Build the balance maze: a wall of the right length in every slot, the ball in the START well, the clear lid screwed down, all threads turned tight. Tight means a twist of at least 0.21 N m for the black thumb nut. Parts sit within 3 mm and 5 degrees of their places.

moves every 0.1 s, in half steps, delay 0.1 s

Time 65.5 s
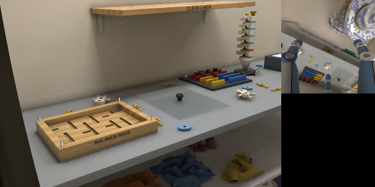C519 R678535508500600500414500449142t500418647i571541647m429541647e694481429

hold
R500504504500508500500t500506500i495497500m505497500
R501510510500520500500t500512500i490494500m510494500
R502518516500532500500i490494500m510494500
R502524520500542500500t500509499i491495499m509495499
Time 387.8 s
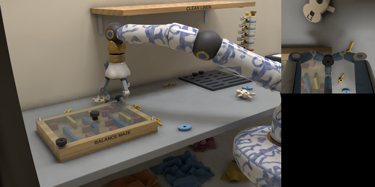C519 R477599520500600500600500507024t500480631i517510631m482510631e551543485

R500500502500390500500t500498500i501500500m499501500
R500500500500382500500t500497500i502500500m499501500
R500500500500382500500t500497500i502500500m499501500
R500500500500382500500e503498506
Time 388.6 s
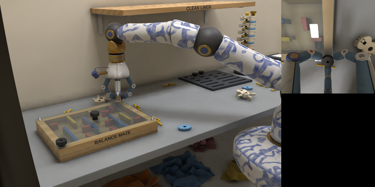C519 R477599520500600501462499593032t500475632i521512632m479512632e552541489

R500500502500382500500i501501501
R502500500500382500500
R502498500500384500500e503498506
R500498500500384500500
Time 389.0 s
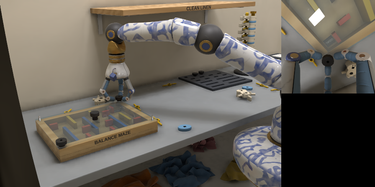C519 R477599520500600501404500529033t500475632i521512632m479512633e553540491

R500500498500382500500
R500500500500382500500
R500500502500382500500
R500500500500382500500
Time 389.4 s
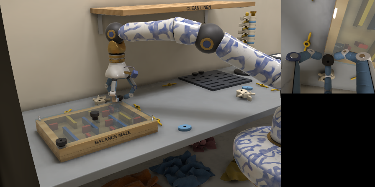C519 R477599520500600500418500442033t500475632i521512632m479512633e554539494

R502498500500384500500
R502500500500384500500
R500500500500382500500
R500498500500382500500t500503500i498499500m503499500e502498504
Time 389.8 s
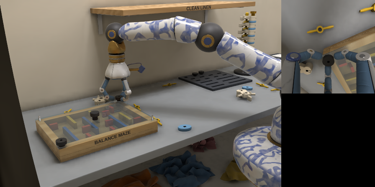C519 R477599520500600500483500401034t500475632i521512632m479512633e555539497

R500500500500384502500t500502500i498499499m502499499
R500500500500392502500t500507497i491495495m509495495
R500498500502432500500t500503500i497498500m502498500
R500498500502476500500t500504498i494496497m507496496
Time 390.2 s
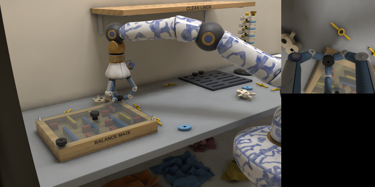C519 R477599520500600500554500416025t500480631i518511631m482510631e555539498

Rt500508496i487492492m513493492
Rt500511493i484490487m516491488
R500498502500510500500t500508495i487491490m513493491
R500498502498550500500t500506496i490492492m511494493
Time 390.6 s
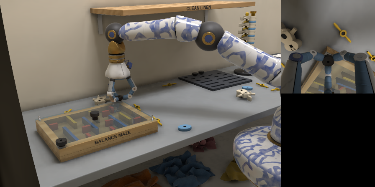C519 R477599520500600501553500415022t500481630i517511631m484509631e555538498

R500498502498594500500t500505497i491493494m509495494
R500498502500616500500t500504498i492495495m508495495
R500498502500620500500m507495495
R500498502498620500500t500504498i493496495m506496496
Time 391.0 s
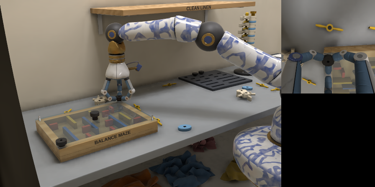C519 R477599520500600500477500403023t500480631i517510631m484510631e555538496

R502498502498620498500i493496496
R502498500500618498500t500503499m505496497
R502498500500618498500e494506483
R502498500500618500500
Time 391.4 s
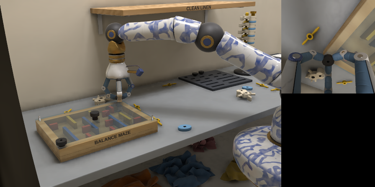C519 R477599520500600500409500458024t500480631i518510631m484510631e554539493

R500500500500618500500i493497496
R502500500498618500500
R502498500498618500500
R500498500500616498500
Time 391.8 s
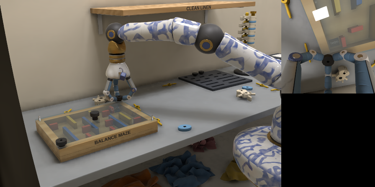C519 R477599520500600500411500546024t500480631i517510631m483510631e553539491

R500500500500616498500
R500500500500618500500
R500500500500618500500
R500500498500618500500
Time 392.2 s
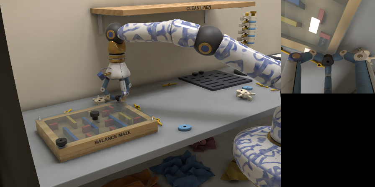C519 R477599520500600500491500600024t500480631i517510631m483510631e552541489

R500500498500618500500e494508485
R500500500500618500500
R498500500500616500500
R498500500500616500500
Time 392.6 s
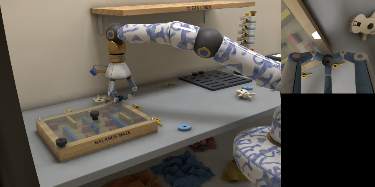C519 R477599520500600500564500577024t500480631i517511631m483510631e551542487

R498500500500618498500
R500500500500618498500i495496496
R500500500500602500500t500502499i496497498m504497498
R498500500500518500500t500501499i498499499m501499499
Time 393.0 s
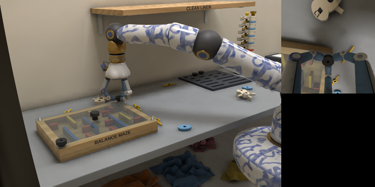C519 R477599520500600500600500502024t500480631i517511631m483510631e551543485

R498500500500428500500t500499500i500501500m499500500
R500500502500388500500t500498500i501500500m499501500e500498504
R500500500500380502500t500497500i502500500m499501500
R500500500500382502500t500497500i503500500m499502500
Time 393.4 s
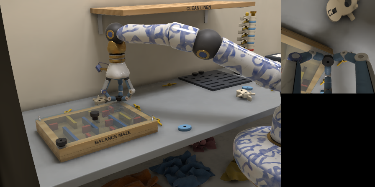C519 R477599520500600499567501574028t500477631i518512632m481511632e551542486

R500498502500382502500m499501500
R500500500500382500500t500499500
R500500500502382500500m499501500
R500498500500382502500t500499501
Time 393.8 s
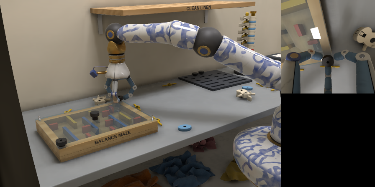C519 R477599520500600500495500600031t500476631i520512632m480512632e552541489

R502498500500384502500i501500500m499501500
R502500502500384500500i501500501m499500501
R500500500500382500500e501502506
R500500500500382502500i501500501
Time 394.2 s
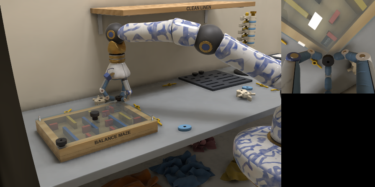C519 R477599520500600500419500558033t500475632i521513632m479512632e553540491

R500498498500382502500
R500498500500382500500
R500500500502384500500
R502500500500384502500
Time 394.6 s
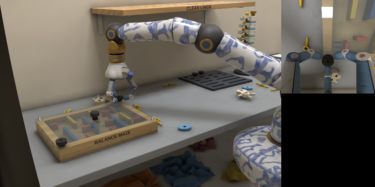C519 R477599520500600500404500473034t500475632i522512633m478512633e554539493

R502498500500382502500
R500500502500382500500
R500500500502382500500
R500500500502384502500
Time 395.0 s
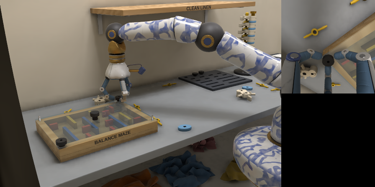C519 R477599520500600500462500408034t500475632i522512633m478512633e555539496

R500498498500384502500t500503501i498499500m503499500
R500498500500382500500t500502500i498499499m503499499e501504506
R500500500500390500500t500507497i491495495m509495495
R500498500500432502500t500503500i497498500m502498500
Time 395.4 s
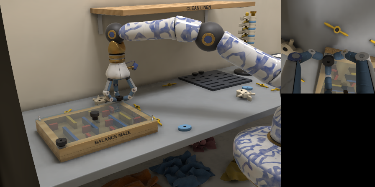C519 R477599520500600500546499411028t500478632i519511632m482511632e555539498

Rt500504498i493496497m506496497
R500498500500498500500t500508495i488492492m512493492
R500500500i489493492m512494492
Rt500505497i491494494m509495494
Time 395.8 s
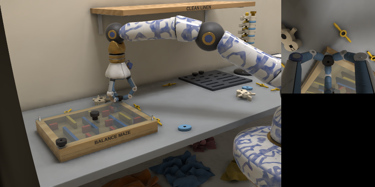C519 R477599520500600499555499416023t500480631i517510631m483509631e555539498

R500498500500508500500t500503498i494496496m507497496
R500498500502550500500t500503499m506497497
R500496500502594500500i494497497
R500496500500614500500t500503499i494498497m505497497
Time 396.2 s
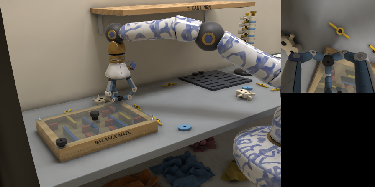C519 R477599520500600501521501402024t500480632i518510631m484510631e555538497

R502498500500618500500t500503498i493498496
R502498500500618500500
R500498500498618500500m505496497
R500498500498618500500
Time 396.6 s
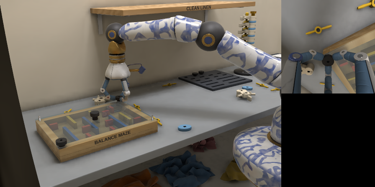C519 R477599520500600500436500423024t500479632i518510631m484510631e555538495

R502498500500616498500
R502498500500616498500e492508485
R500498500498618500500
R500498500500618500500
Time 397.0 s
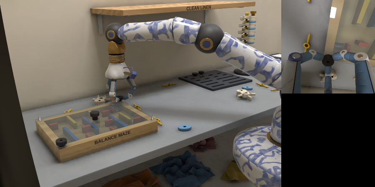C519 R477599520500600500400500502024t500479632i518510631m483510631e554539492

R502498500500618500500
R502498500500618500500
R500498500500618500500
R500498500500618500500
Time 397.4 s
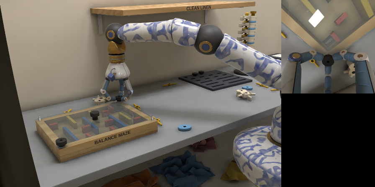C519 R477599520501600500439500580024t500479631i518510631m483510631e553541490

R500498500500616502500e496504484
R500500500500616502500m506497496
R500500500500618500500
R500498500498618500500
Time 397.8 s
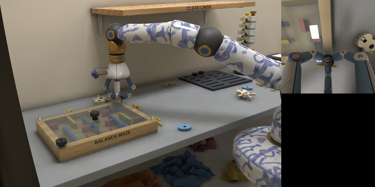C519 R477599520500600501524499597024t500479631i518510631m483510631e552542487

R500498500500618500500
R500498500500618500500t500504498i493497496m507496496
R500500500500618500500
R500500500500618500500
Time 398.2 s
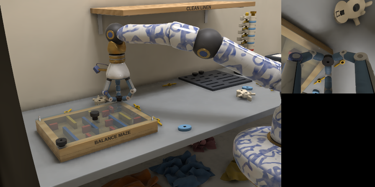C519 R477599520500600500595500531024t500480631i518510631m483510631e551543486

R500498500500602500500t500503499i495498497m505497497
R500498500500520500500t500501499i498499499m502499499e495504494
R500498500500436500500t500499500i501500500m499500500
R500500500500398500500t500498500i501500500m499501500
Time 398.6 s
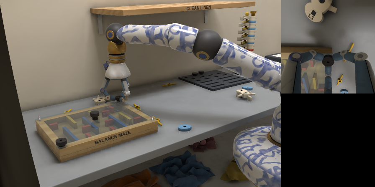C519 R477599520500600500597500524025t500479632i518511631m482510631e551543485

R500500500500390500500t500498500i502500500m499501500
R500498502502390500500t500498500i502501500m499502500
R502498502500390500500t500498500
R502500500500390500500
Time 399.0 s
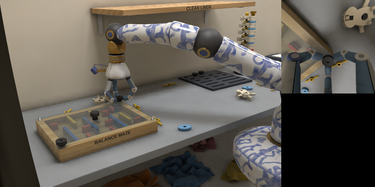C519 R477599520500600500547500588030t500477632i520511632m481512632e552542487

R500500500500390500500m498501500
R500498500500392500500t500499501i501501501
R500500500500392500500m498500501e502498504
R500500500500390500500
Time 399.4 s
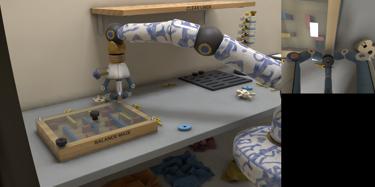C519 R477599520500600500466500594033t500475632i521512632m479513632e552541489

R500500500500390500500
R500498502500392500500
R502498500500392500500
R500500500500390500500
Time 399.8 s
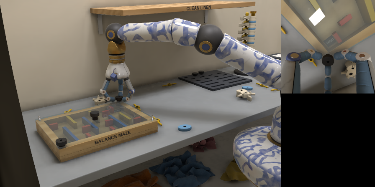C519 R477599520500600501408500538033t500475633i521512632m478512633e553540491

R500500498500390500500
R500500500500392500500
R502498500500392500500
R500498500500390500500e502500504
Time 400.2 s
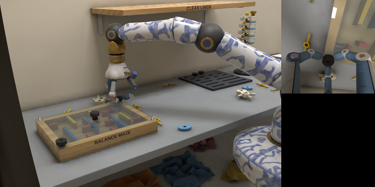C519 R477599520500600500410500457033t500475633i521512632m478512633e554539494

R500500500500390500500
R500500498500392500500
R500498500500392500500
R500498500500390502500
